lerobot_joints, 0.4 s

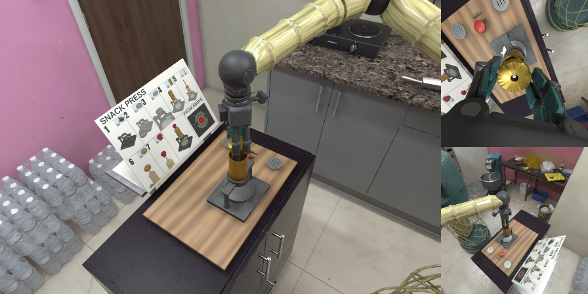R joints 113 49 69 105 103 83 -151, 735 -238 291, 0 0 -100, -40 92 -1, 57. Torso joints 755. Camera 612 356 901, 20 -66 -72, -97 -23 -5
{"j1.pos": 112.5, "j2.pos": 49.2, "j3.pos": 69.3, "j4.pos": 104.9, "j5.pos": 102.9, "j6.pos": 83.3, "j7.pos": -151.0, "grip.pos": 51, "t1.pos": 754.7}

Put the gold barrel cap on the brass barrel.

{"j1.pos": 110.6, "j2.pos": 49.4, "j3.pos": 69.3, "j4.pos": 105.3, "j5.pos": 101.3, "j6.pos": 82.0, "j7.pos": -150.6, "grip.pos": 38, "t1.pos": 753.9}
